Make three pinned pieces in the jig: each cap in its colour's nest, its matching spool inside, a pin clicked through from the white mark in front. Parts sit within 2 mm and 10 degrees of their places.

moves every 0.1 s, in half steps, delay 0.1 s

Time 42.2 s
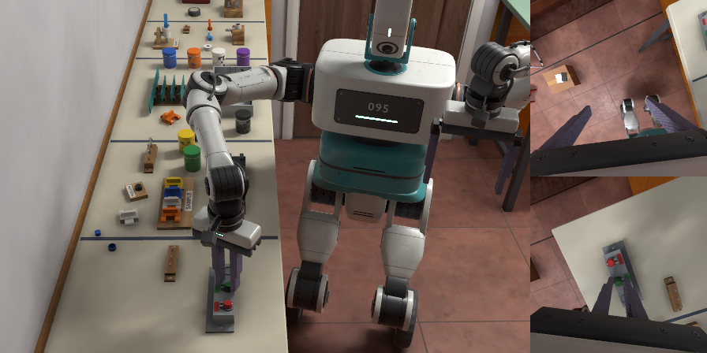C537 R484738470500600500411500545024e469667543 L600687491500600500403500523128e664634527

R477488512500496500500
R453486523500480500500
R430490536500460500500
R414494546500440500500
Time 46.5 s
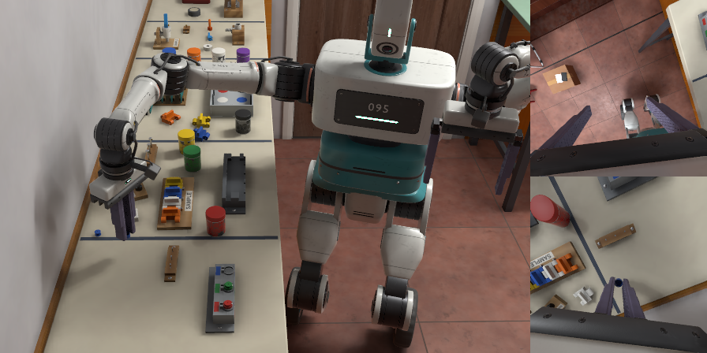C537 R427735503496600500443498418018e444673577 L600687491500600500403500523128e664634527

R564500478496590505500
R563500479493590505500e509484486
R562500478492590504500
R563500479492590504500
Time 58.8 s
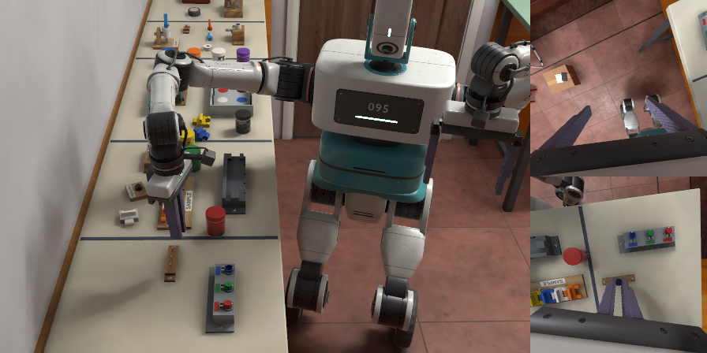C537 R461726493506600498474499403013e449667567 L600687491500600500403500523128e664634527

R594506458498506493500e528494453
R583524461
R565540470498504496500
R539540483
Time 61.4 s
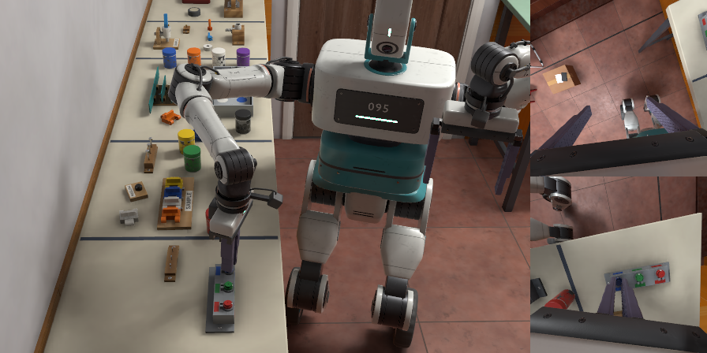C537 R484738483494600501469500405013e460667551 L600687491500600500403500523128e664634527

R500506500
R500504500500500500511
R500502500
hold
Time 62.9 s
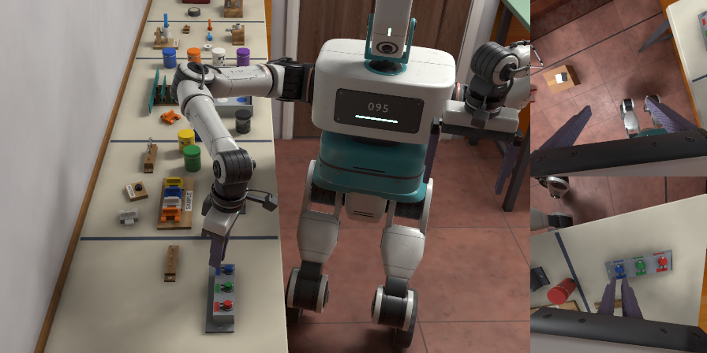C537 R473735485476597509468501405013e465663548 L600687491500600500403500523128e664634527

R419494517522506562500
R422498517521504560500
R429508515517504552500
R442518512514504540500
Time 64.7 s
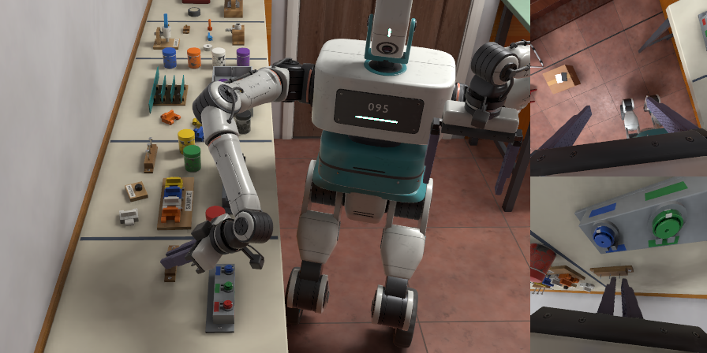C537 R449742490429565529462500407013e476670537 L600687491500600500403500523128e664634527

hold
R500500500502500501494
hold
hold
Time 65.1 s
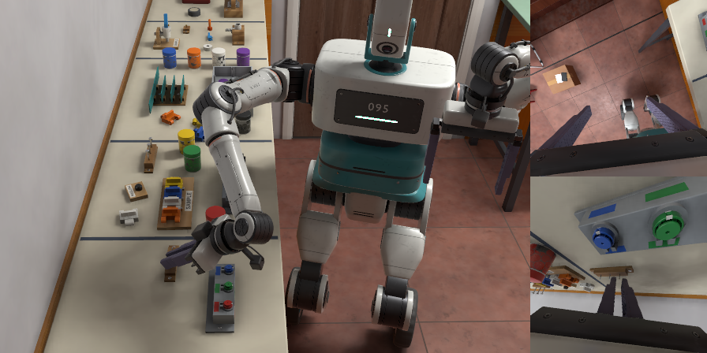C537 R449742490429564529462500407013e476671537 L600687491500600500403500523128e664634527

hold
hold
hold
R500500500500500500495
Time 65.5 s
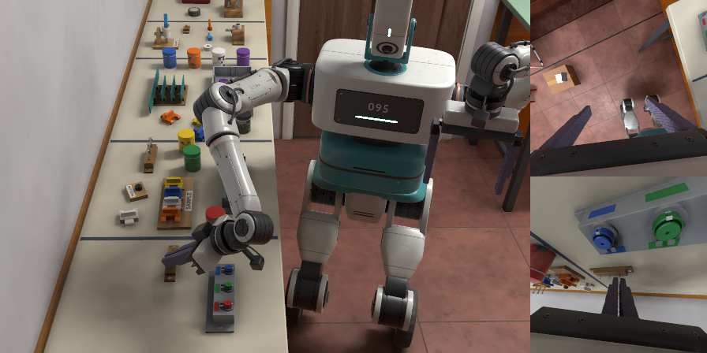C537 R449742490429564529462500407004e476671537 L600687491500600500403500523128e664634527

hold
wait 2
R500490500
R500478500497500500500
R503458500494502501500
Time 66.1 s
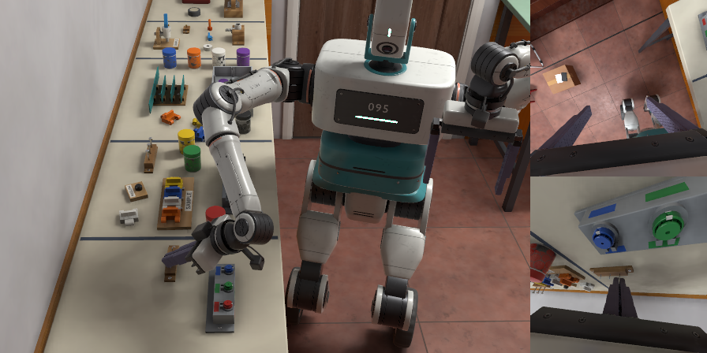C537 R449740490429564529462500407002e476669537 L600687491500600500403500523128e664634527

R508446496489508504500
R527454483467526509500
R544472468443542516500
R552486465434550518500e533490485
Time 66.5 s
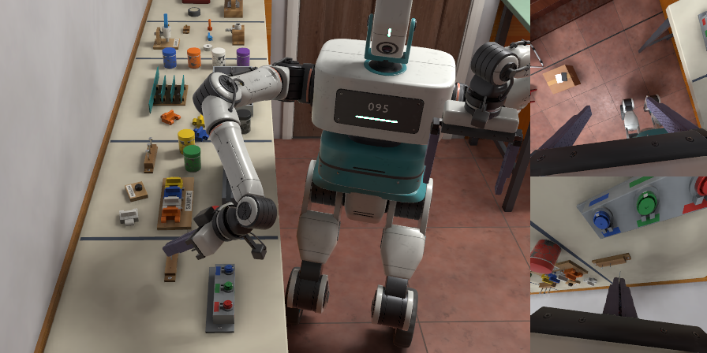C537 R453731487429566526451481415002e478665537 L600687491500600500403500523128e664634527

R551494466432552517500
R551498466431554516500
R551504466430554513500
R552504465430554510500
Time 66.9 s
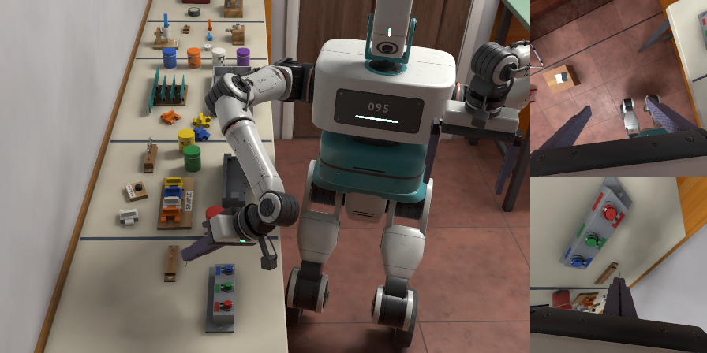C537 R464730480430569520430440461002e485665534 L600687491500600500403500523128e664634527

R549502465430554510500
R549500465431556509500
R549502465432558507500
R552502465432558504500
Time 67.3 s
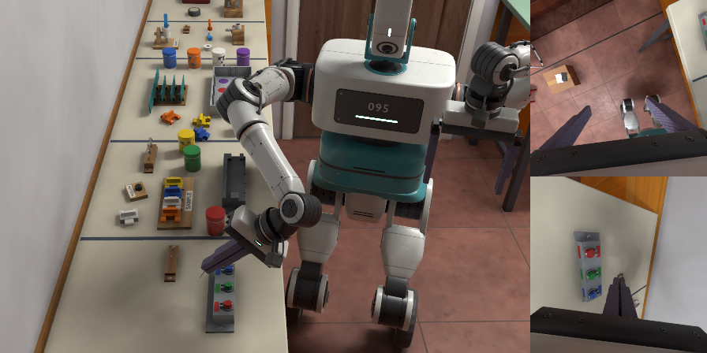C537 R475730472432572512432431525002e492666531 L600687491500600500403500523128e664634527

R551502466432558504500
R551502466433558503500
R551504466435558501500
R551508466434560498500
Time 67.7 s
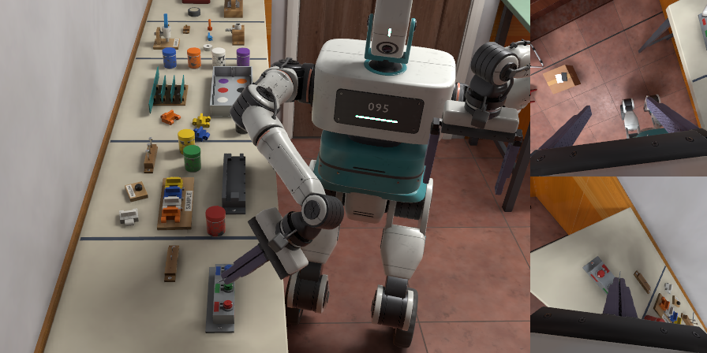C537 R485730466433574506453452574002e497667528 L600687491500600500403500523128e664634527

R548514467436558497500
R534536474450546498500
R520554485466532498500
R503546493483516499500
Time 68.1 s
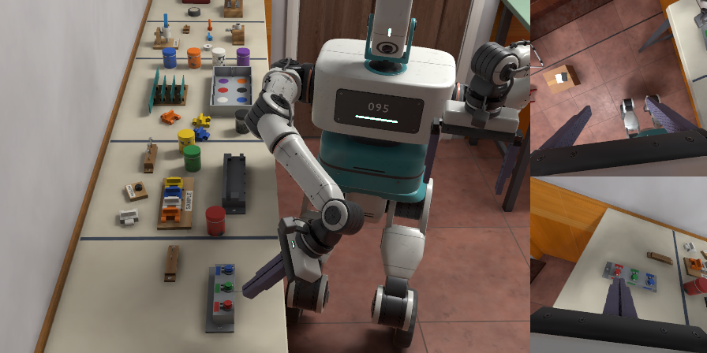C537 R494734459435576499489492599002e505671526 L600687491500600500403500523128e664634527

R497526497
R496514499498500499500
hold
R497502500
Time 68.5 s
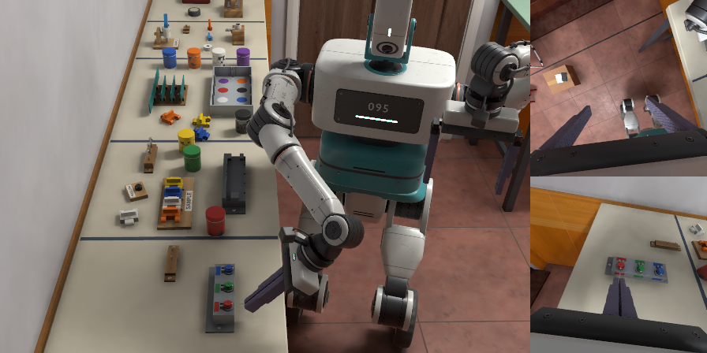C537 R495741458436576498497500600002e505675525 L600687491500600500403500523128e664634527

hold
hold
R497500500500496500500
R493500502501494498500
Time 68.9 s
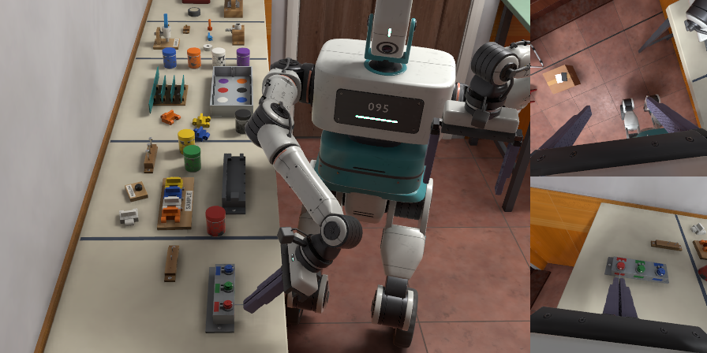C537 R494742458436577497496500600002e504675525 L600687491500600500403500523128e664634527

R493498502
R494500501500498500500
R496500499
R493500499
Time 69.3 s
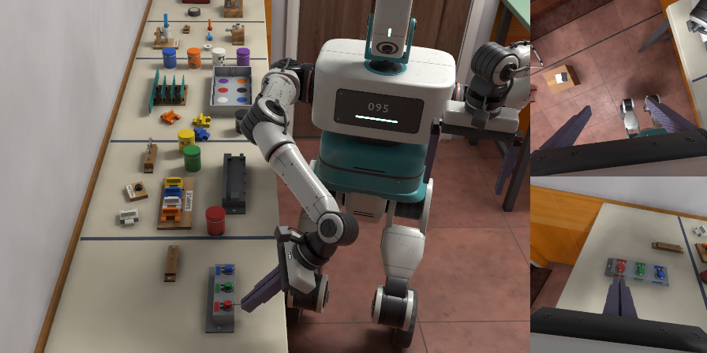C537 R493742458436577496493500600002e501674526 L600687491500600500403500523128e664634527

hold
hold
hold
R498500499
R494500501
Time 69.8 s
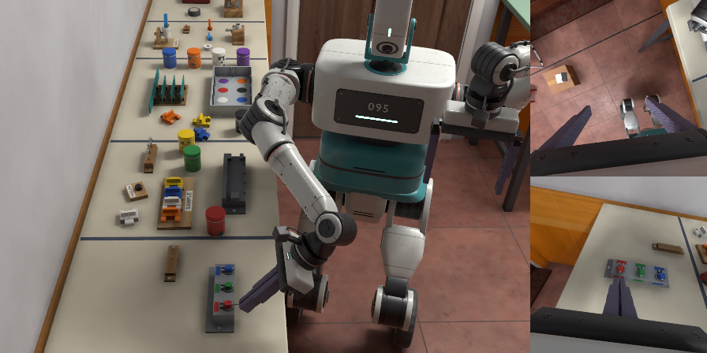C537 R492742458436577496493500600002e501674526 L600687491500600500403500523128e664634527

R492502501
R490500500
R488500498
R488500498
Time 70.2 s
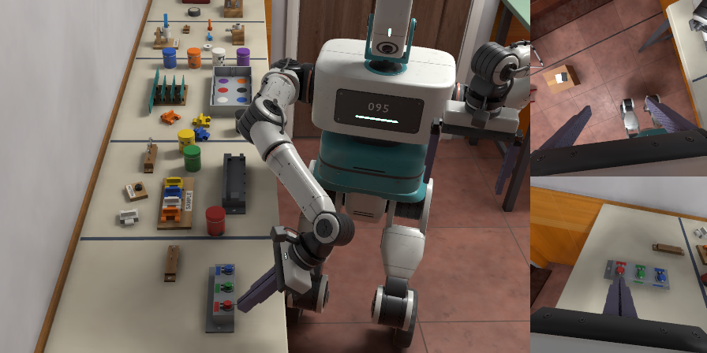C537 R491742458436577495493500600002e500674526 L600687491500600500403500523128e664634527

R490500500
R490500500
R490500500
hold
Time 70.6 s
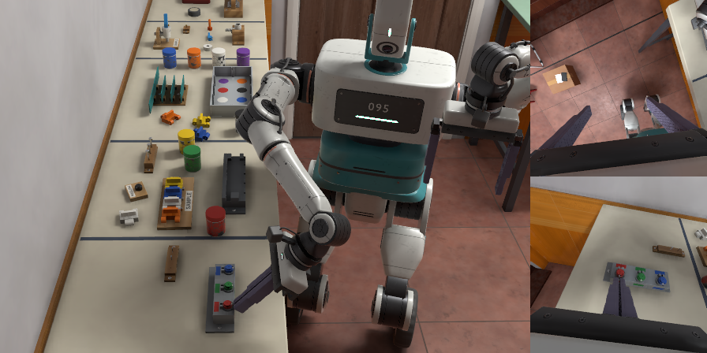C537 R489742458436577496493500600002e499674526 L601687491500600500403500523128e665634527

hold
R500500500
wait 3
R500500500500500500510
hold
hold
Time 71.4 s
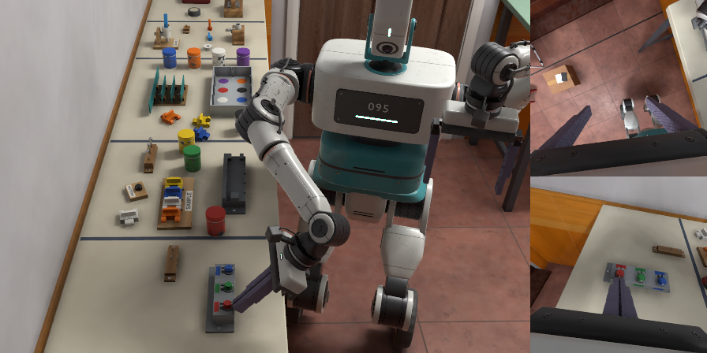C537 R489742458436577496493500600002e499674526 L600687491500600500403500523128e664634527

hold
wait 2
R503500500
R507500501
R507500501
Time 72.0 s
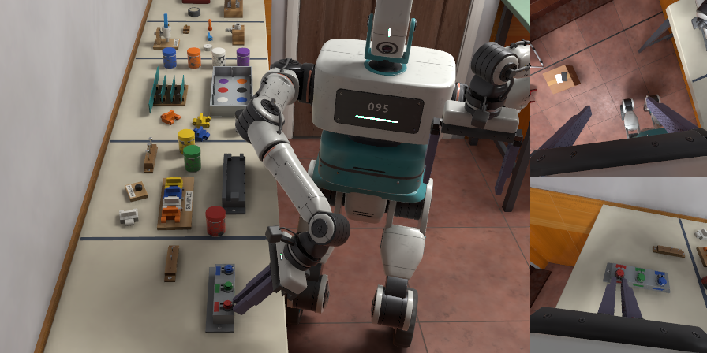C537 R489742458436577496493500600012e499674526 L600687491500600500403500523128e664634527

hold
hold
R500500500500500500488
hold
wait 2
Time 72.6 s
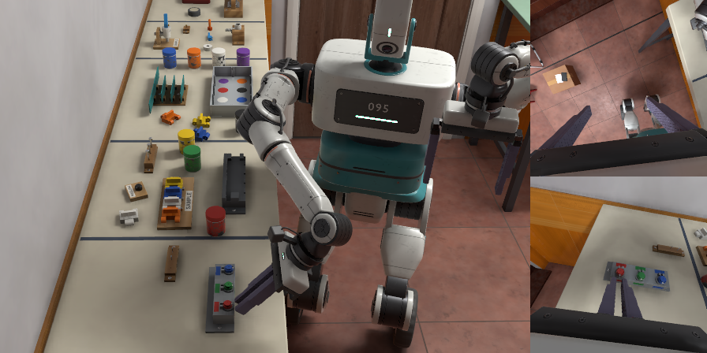C537 R490742458436577496493500600012e500674526 L600687491500600500403500523128e664634527

hold
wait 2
R497500500
R494500501
R493500499
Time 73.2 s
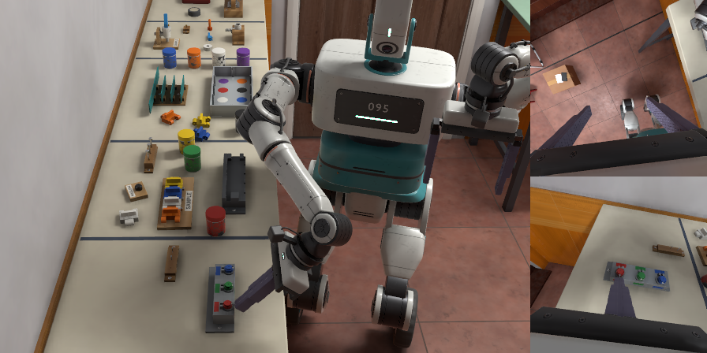C537 R490742458436577496493500600000e499674526 L600687491500600500403500523128e664634527

R490500500
R490500500
hold
hold
